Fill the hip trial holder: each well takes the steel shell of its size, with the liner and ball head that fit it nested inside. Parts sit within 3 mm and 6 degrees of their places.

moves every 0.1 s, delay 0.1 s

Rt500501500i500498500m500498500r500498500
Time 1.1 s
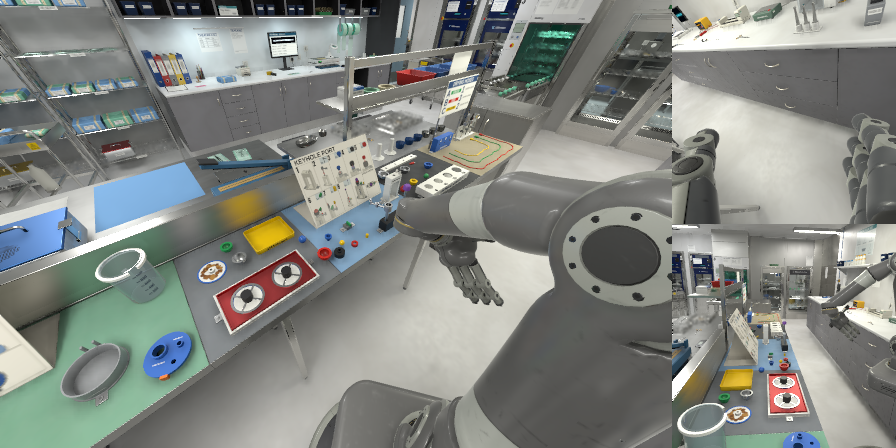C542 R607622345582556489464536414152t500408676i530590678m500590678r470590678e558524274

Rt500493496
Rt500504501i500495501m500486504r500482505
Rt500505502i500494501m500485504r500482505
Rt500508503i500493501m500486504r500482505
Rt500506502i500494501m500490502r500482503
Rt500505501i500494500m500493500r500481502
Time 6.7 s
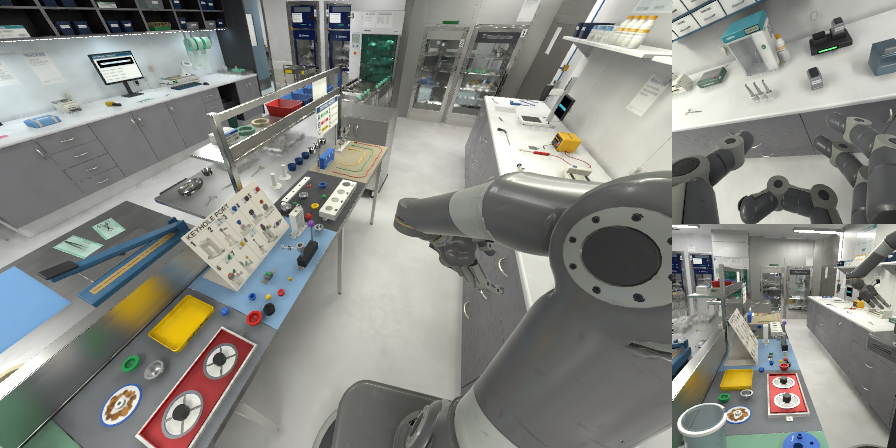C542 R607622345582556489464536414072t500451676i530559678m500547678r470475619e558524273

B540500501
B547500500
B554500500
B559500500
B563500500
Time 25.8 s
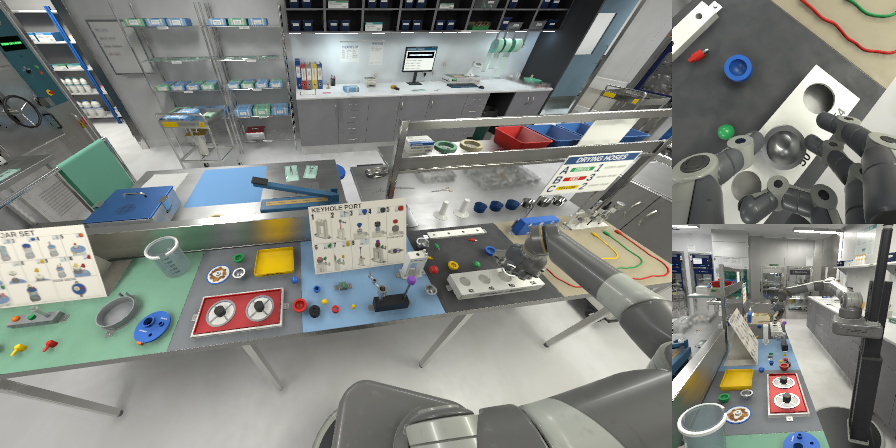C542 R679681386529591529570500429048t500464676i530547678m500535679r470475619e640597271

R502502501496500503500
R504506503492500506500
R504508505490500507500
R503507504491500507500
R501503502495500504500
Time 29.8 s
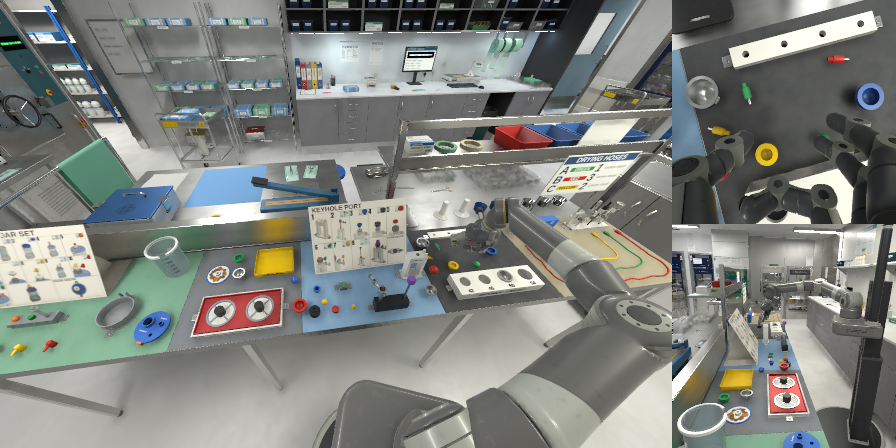C542 R641677413503595531599501485073t500451676i530558678m500547678r470475619e634600292

R462500526504481500500
R463501526503482500500e491510519
R462502526503482500500e490513521
R464504525503483500500e489513521
R467506522503484500500
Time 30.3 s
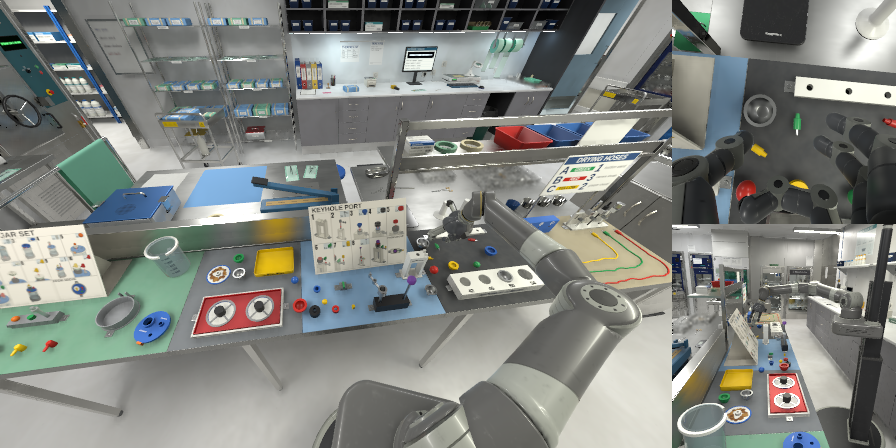C543 R620678428492593536598501521073t500451676i530558678m500547678r470475619e629604303

R473509518502488500500
R480511513502493501500
R490507507
hold
R501500499500500500500
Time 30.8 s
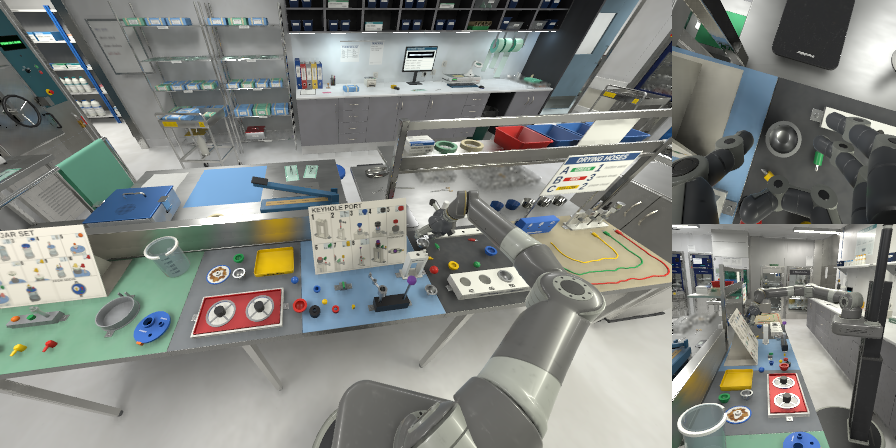C543 R609682435485592537593500536073t500451676i530558678m500547678r470475619e624609311

hold
hold
R500510500
R500520500
R500525500
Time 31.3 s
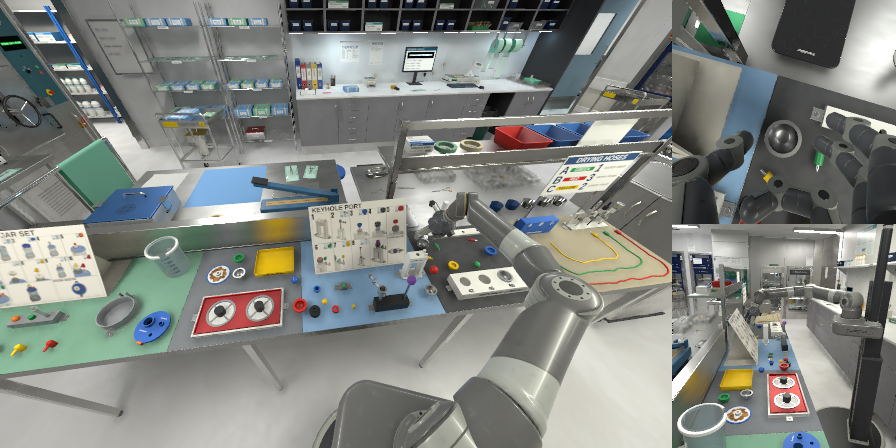C542 R609683435485592537593500536073t500451676i530558678m500547678r470475619e624610312

R500524500e501515499
R499520499e501514499
R500514500e500508500
R500507500e500504500
hold
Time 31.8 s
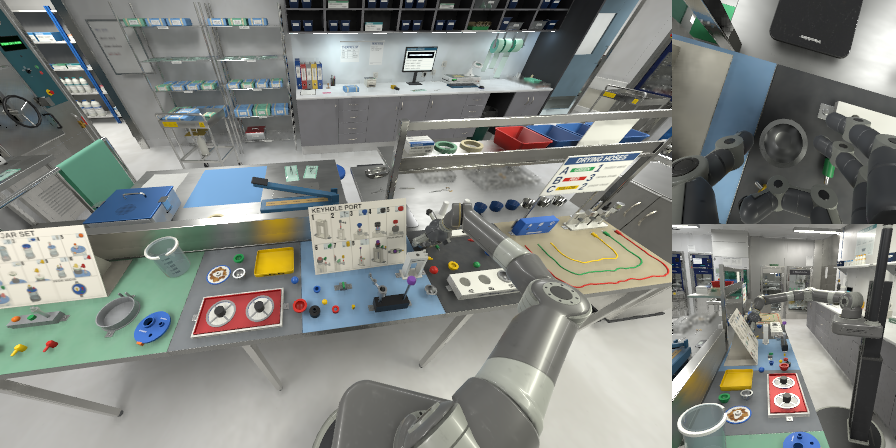C542 R609696435485592537593500536073t500451676i530558678m500547678r470475619e624617312

hold
hold
Rt500511500i500490499m500490500
hold
Rt500509500i500492500
hold
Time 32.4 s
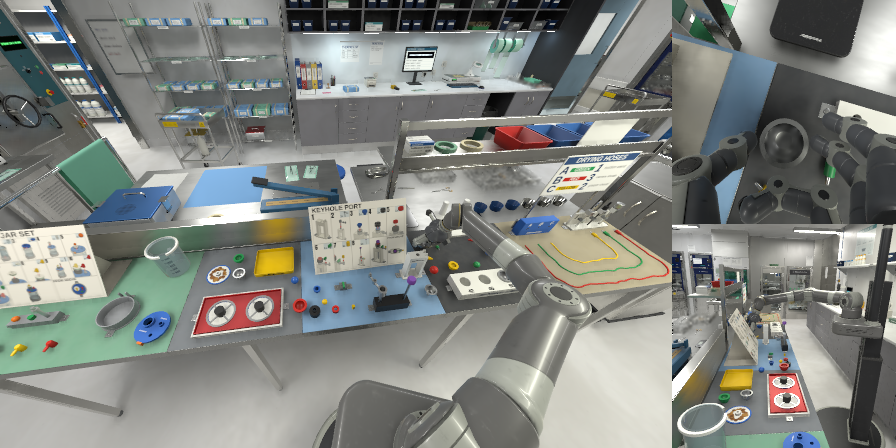C542 R609696435485592537593500536064t500455676i530554678m500542678r470475619e624617312

Rt500504500m500495500
Rt500505500m500493500
Rt500506500m500491500
Rt500507499m500490499
Rt500508499m500488498
Rt500509498m500487497
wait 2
R502488499
R505474498500501500500
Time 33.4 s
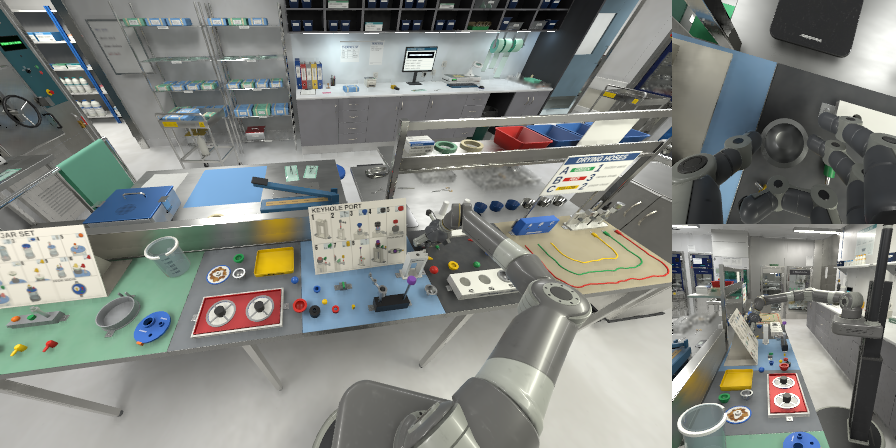C542 R609696435485592537593500536054t500461676i530549678m500538679r470475619e624617312

R514464493500505500500
R524464487500510500500e510479484
R535473482500513500500e514486476
R542484478500514500500
R546493476500514500500
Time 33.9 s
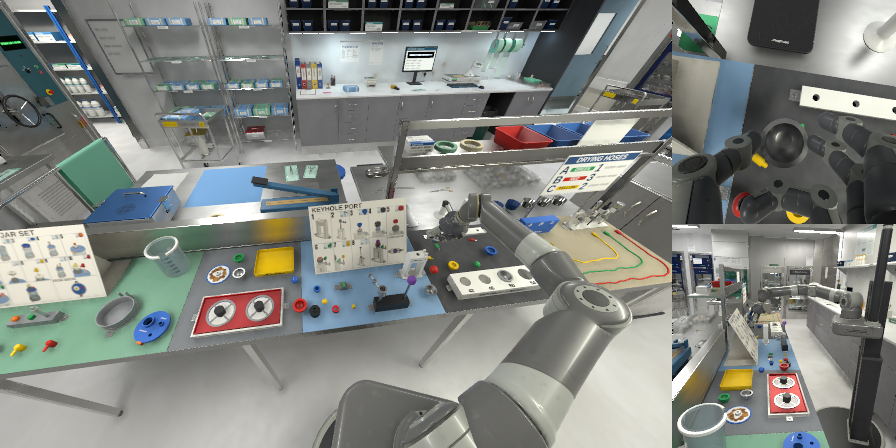C542 R622679428492592539598500521054t500461676i530549678m500538679r470475619e629607305

R546498476500513500500
R547499476500513500500e512500478
R547499476499514500500
R546500476499514500500
R546500477500514500500
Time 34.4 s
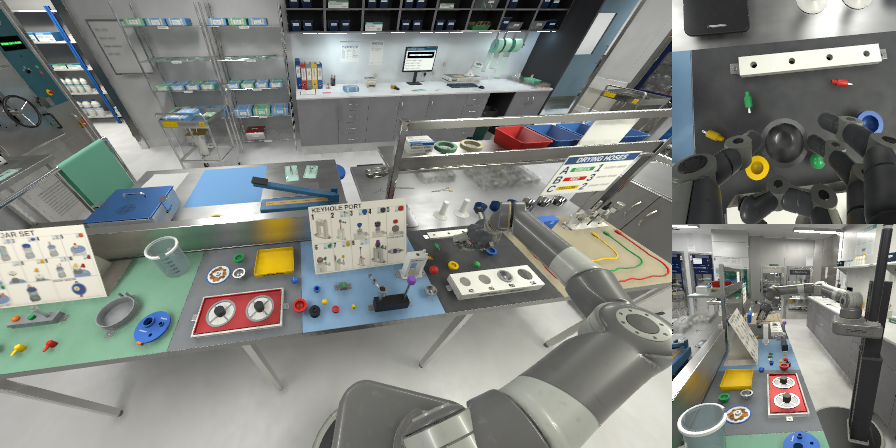C542 R648678415502592539600500494054t500461676i530549678m500538679r470475619e635605291

R547500476500514500500e507501482
R547500476500514500500e506502484
R547500476500514500500e505501487
R546500476500514499500e504499488
R546500476500514499500e504501491
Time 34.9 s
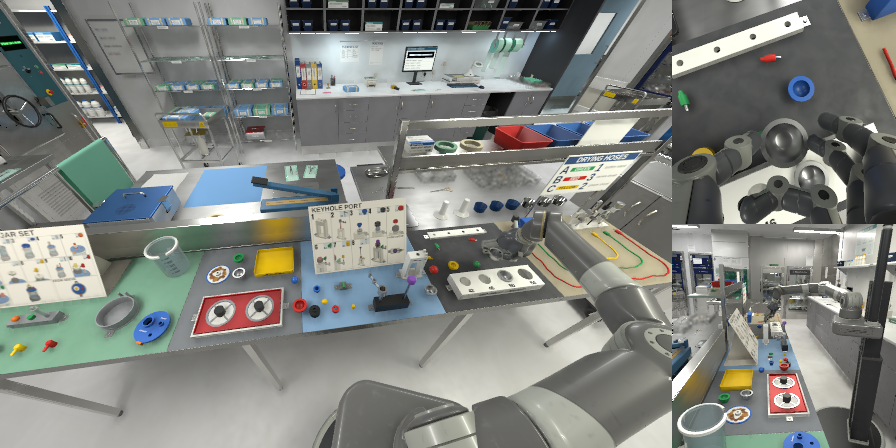C543 R675678402512592538595501468054t500461676i530549678m500538679r470475619e639604282

R546500477500514500500
R543502479500513500500
R538503481499511499500
R529505485499508499500
R521506489500505499500
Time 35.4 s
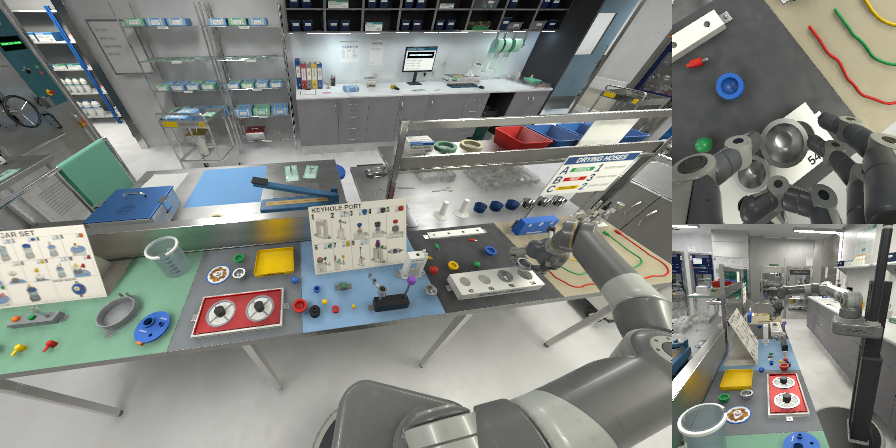C542 R698680390521592533585500447054t500461676i530549678m500538679r470475619e640605279

R511505494
hold
hold
hold
R500507500e501508500
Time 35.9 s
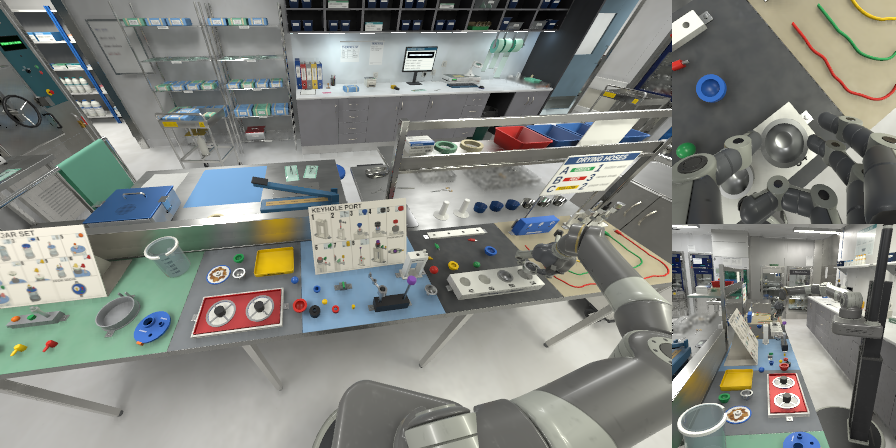C543 R702681388522592533583500444054t500461676i530549678m500538679r470475619e640606279

R500514500
R500516500
R500512500
R500510500
R500508500
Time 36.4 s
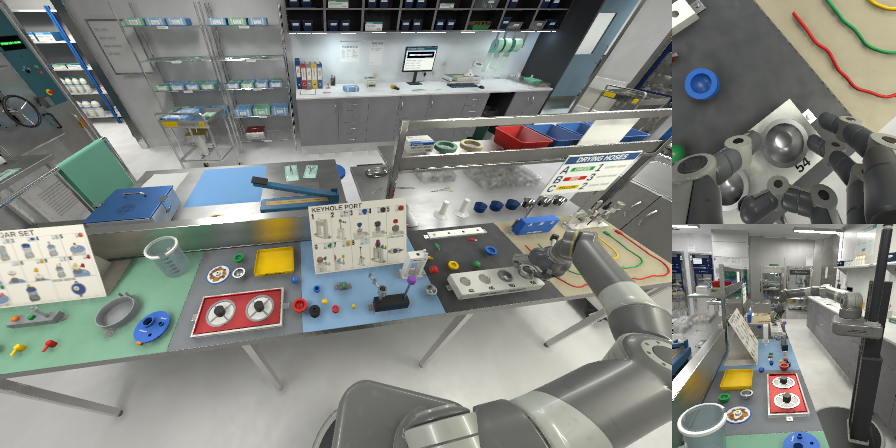C542 R702688388522592533583500444054t500461676i530549678m500538679r470475619e641610279

hold
hold
hold
R500500500
Rt500491500i500510500m500510500
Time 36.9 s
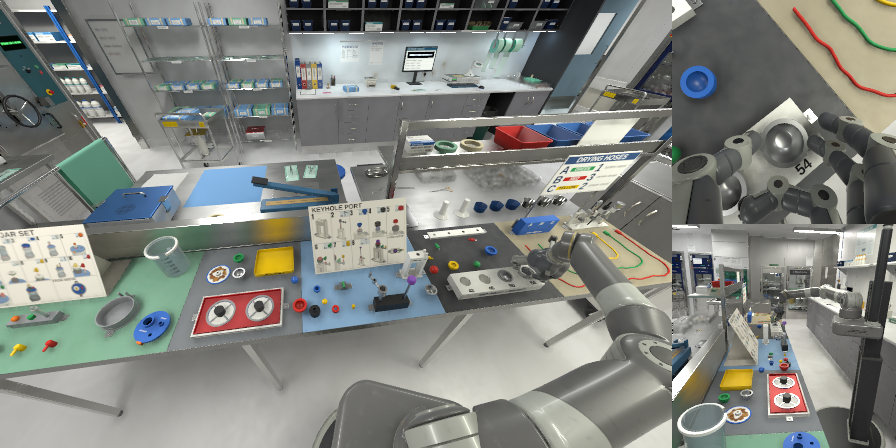C542 R702689388522592533583500444054t500461676i530549678m500538679r470475619e641611279

Rt500483499m500514500
Rt500477499m500515500
Rt500490500m500507500
Rt500502500m500499499
Rt500508500m500495499
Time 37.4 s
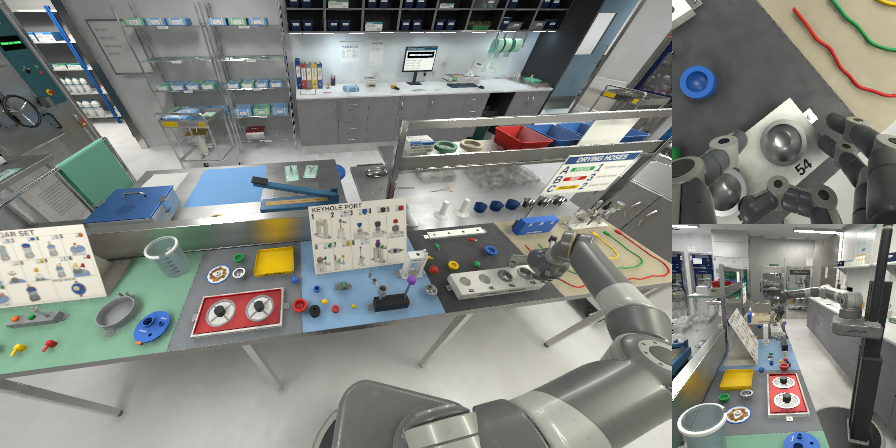C542 R702689388522592533583500444085t500443676i530558678m500552679r470475619e641611279

hold
hold
hold
hold
R497488499
R491477498
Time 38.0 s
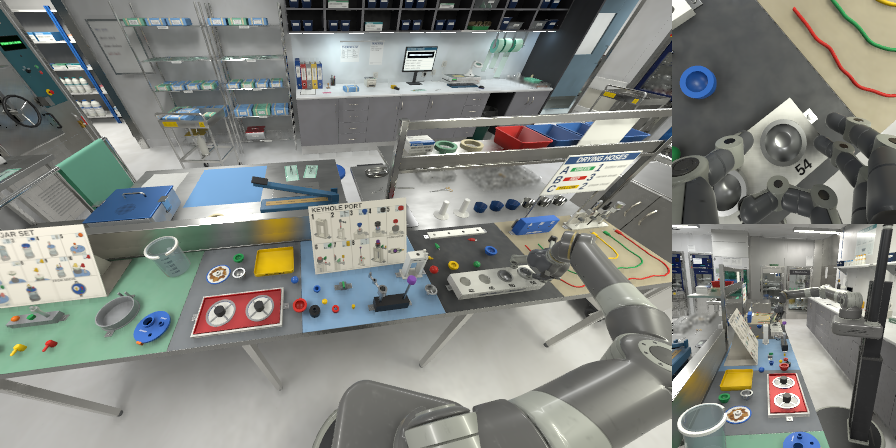C542 R702689388522592533583500444073t500451676i530558678m500547678r470475619e641611279

R478473496500499501500
R465476495499498501500e502480482
R456483494499498501500
R451492493499498501500
R449497492499497501500e500485483
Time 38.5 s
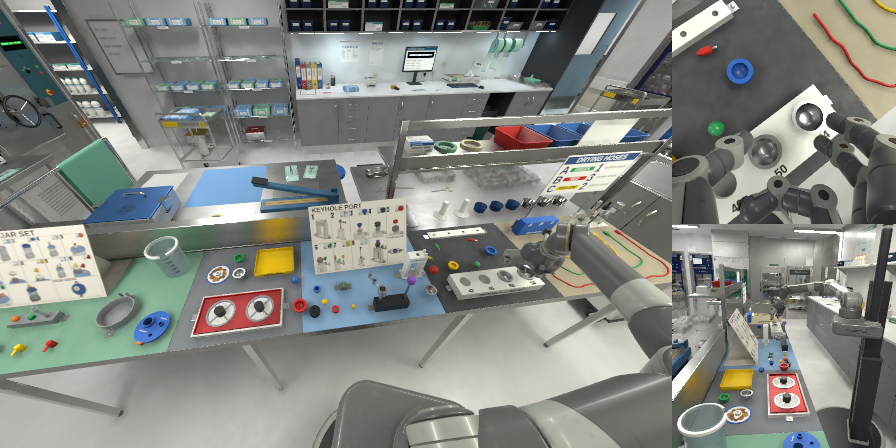C542 R685677385521592533584500446073t500451676i530558678m500547678r470475619e641601270

R449499492498497501500e500490486
R449501493498497502500e499490489
R448500493499497502500e498488492
R448500492499497501500e498490492
R449500492499497501500
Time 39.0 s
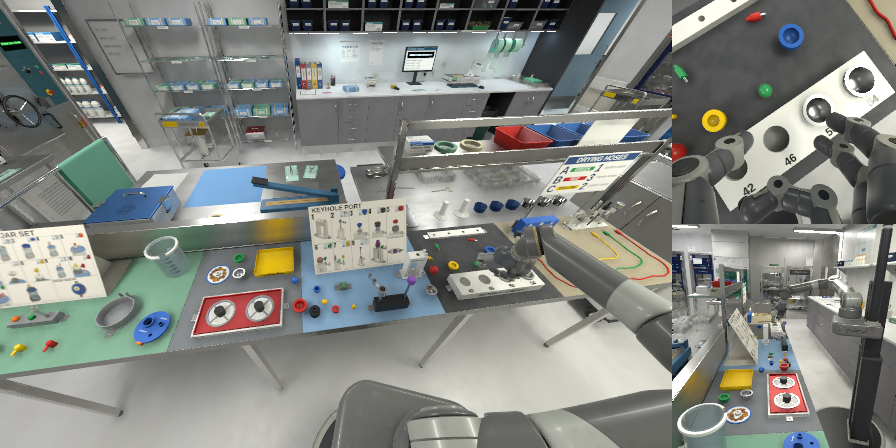C542 R657677381518593532587500450073t500451676i530558678m500547678r470475619e641593262

R449500493498497502500
R449500493498497501500e497491502
R449500493498497501500e497492504
R449501492e497493505
R449501493499497501500e497494508
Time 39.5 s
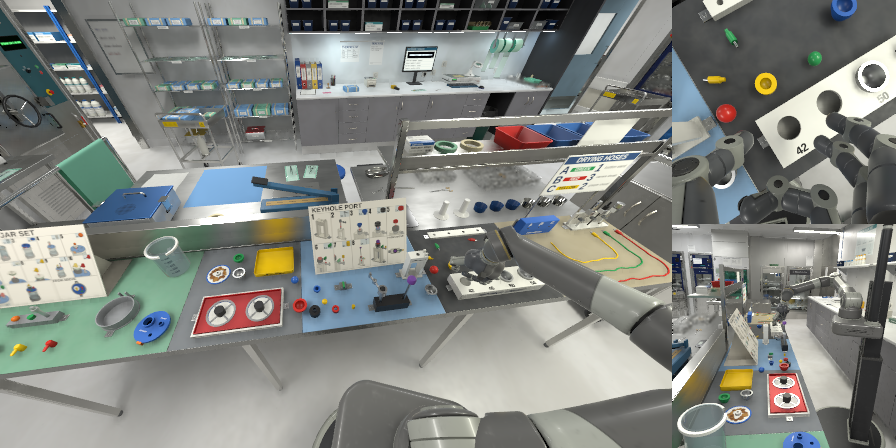C542 R632677377516594531589499455073t500451676i530558678m500547678r470475619e639588262

R450503493499497501500e497496511
R455507493499498501500e498499512
R460510494499498502500
R470512496499498501500
R480512497
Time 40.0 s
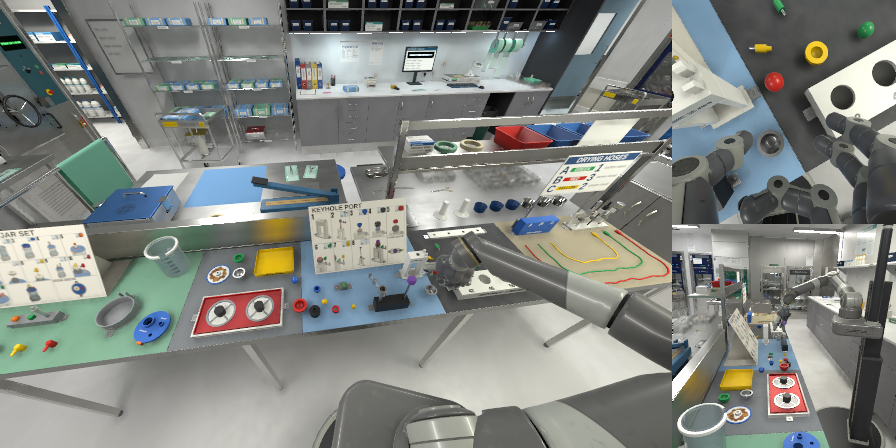C542 R604680373514594530591500459073t500451676i530558678m500547678r470475619e638586267

R489508498
hold
hold
hold
R498510500
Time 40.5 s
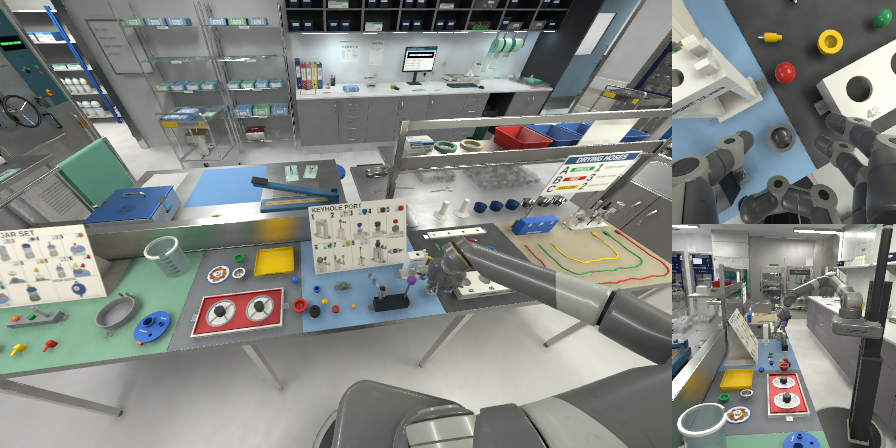C542 R600683372513595530591500459073t500451676i530558678m500547678r470475619e637587271

R496520499
R497525498
R498524498
R499519499
R499514500e503512502
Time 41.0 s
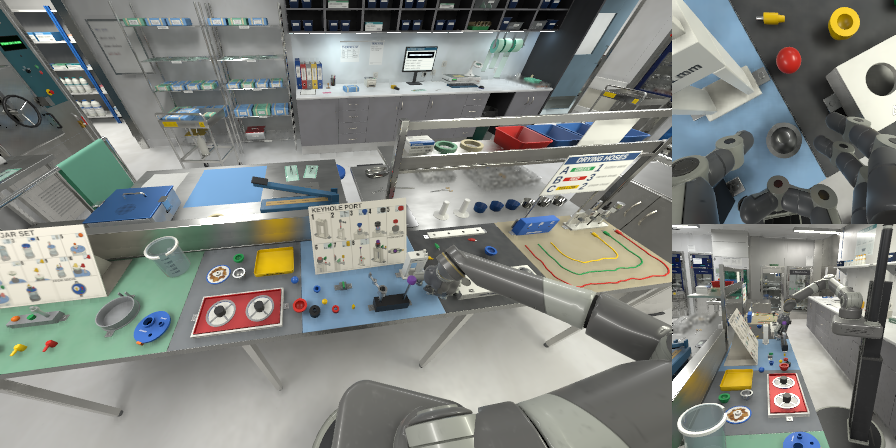C542 R599694372513595529591500459073t500451676i530558678m500547678r470475619e638592273

R499507500
R500502499
hold
hold
Rt500513500i500488500m500489500
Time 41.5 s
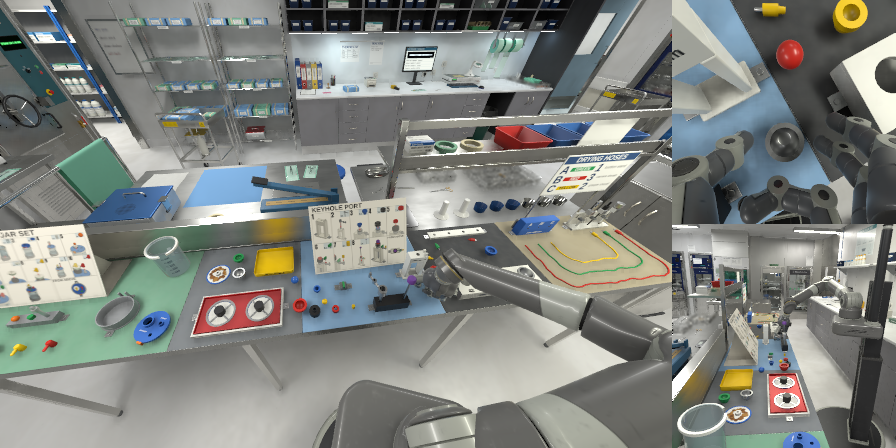C542 R599697372513595530591500459073t500451676i530558678m500547678r470475619e639595274

R500500500t500517500i500484500m500488500
Rm500488500
Rt500508500m500491500
hold
Rt500502500m500495500
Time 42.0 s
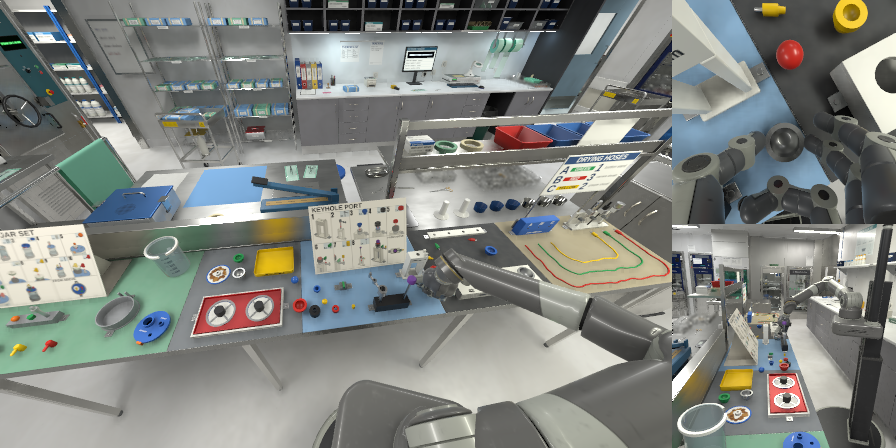C542 R599697372513595530591500459044t500466676i530543678m500534678r470475619e639594274

Rt500504500m500493500
Rt500505499m500491499
Rt500506499m500489498
Rt500507498m500487497
Rt500508498m500486496
Rt500509497
R500498500
R501489500
R503478501
R509468502500502501500
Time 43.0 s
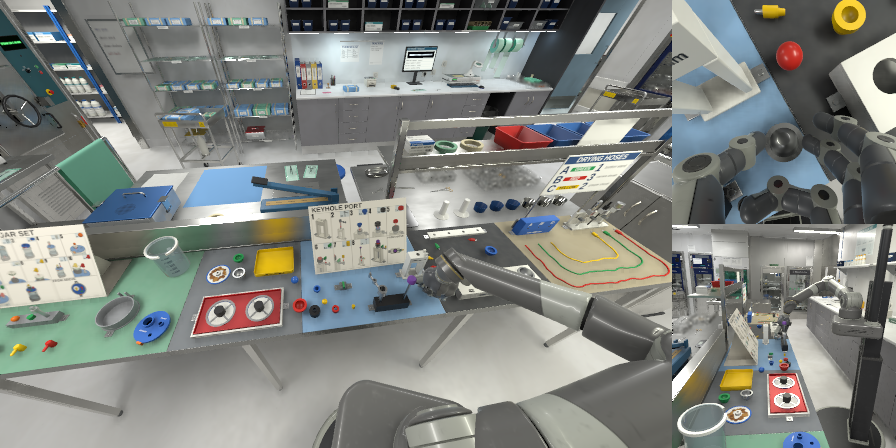C543 R599695372513595530591500459042t500466676i530543678m500532679r470475619e639593273

R517464503499504501500
R529469506499506500500
R539479509500506500500e500494490
R544489510500506500500e502502492
R545497510500507500500e502504497
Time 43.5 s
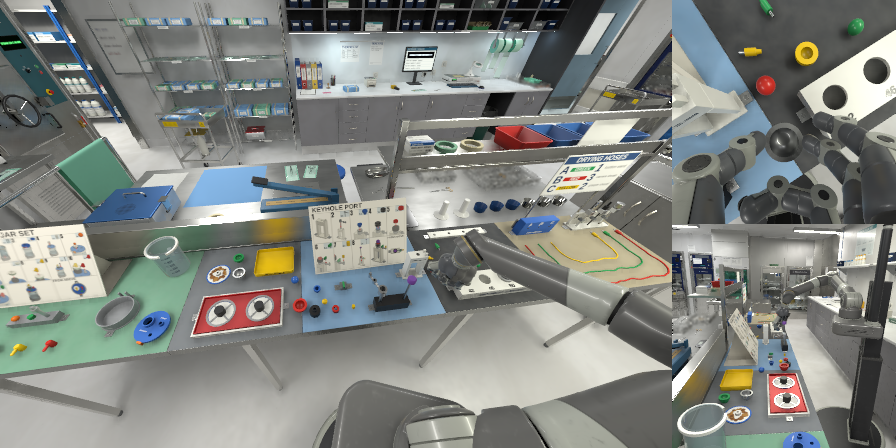C543 R611679374515595528588500452042t500466676i530543678m500532679r470475619e638585267

R542502509500506500500e502506499
R536504508500505499500e503508500
R528506505500504499500e502506501
R520507504e502506501
R510504502e501504500
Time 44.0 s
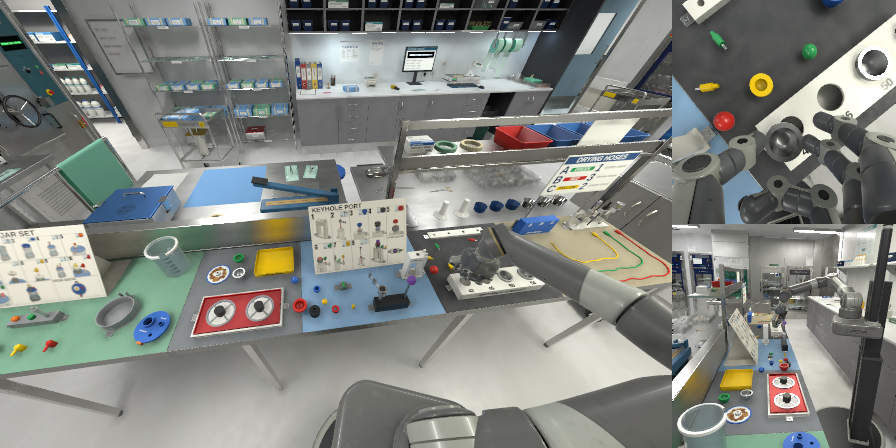C542 R632680379518595526583500444042t500466676i530543678m500532679r470475619e639589267

R503501501
hold
hold
R500507499
R501514499
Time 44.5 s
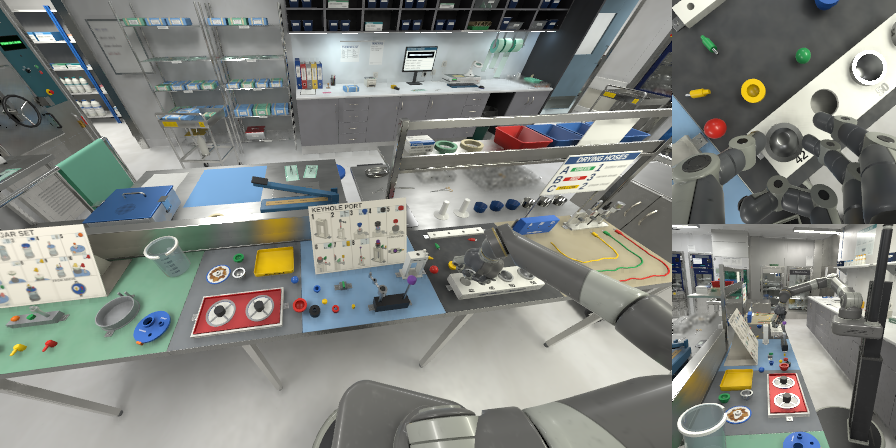C542 R635681379518595526582500443042t500466676i530543678m500532679r470475619e639590267

R500516499
R500514499
R499510499
R500507500
R500504500
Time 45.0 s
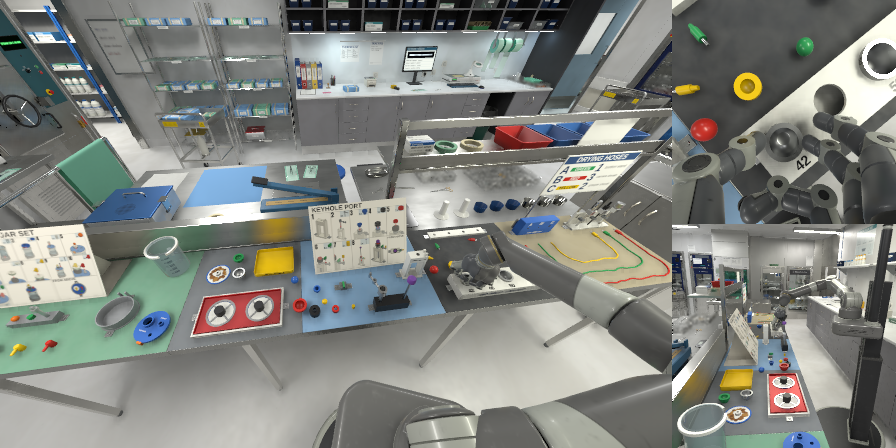C542 R635688379518595526582500443042t500466676i530543678m500532679r470475619e640593268

hold
hold
Rt500486500i500514500m500512500
Rt500478500i500516500m500513501
Rt500476500m500514501
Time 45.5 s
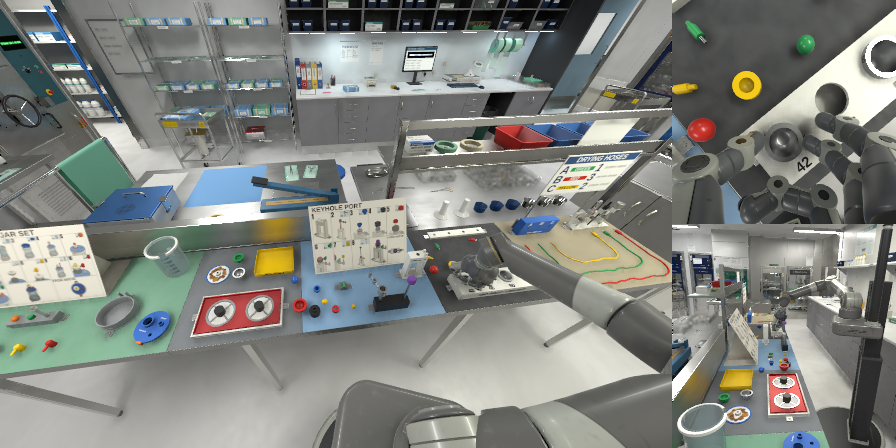C542 R635689379518595526582500443050t500462676i530549679m500535679r470475619e640594268

R500500500t500486499m500512499
Rt500499500m500506499
Rt500506500m500502499
Rm500499500
Rm500498500
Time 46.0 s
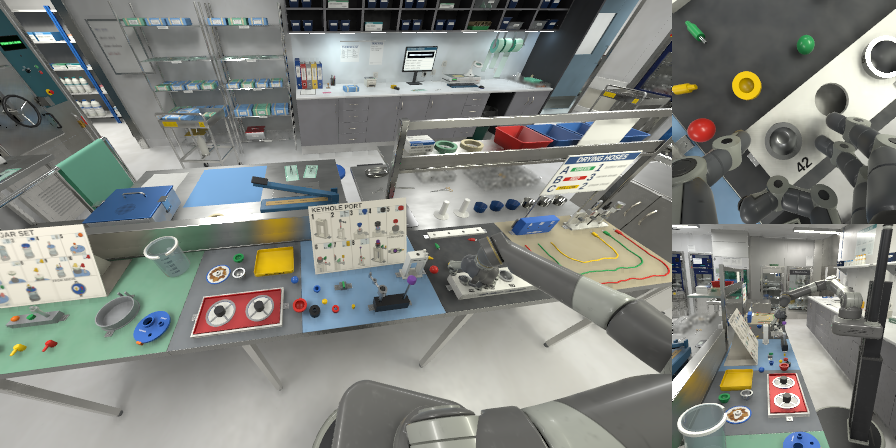C542 R635689379518595526582500443077t500448676i530558678m500548678r470475619e640594268

hold
hold
R500486500
R500471500
R500459500501497500500e496481491
R499452500501494500500e495480488
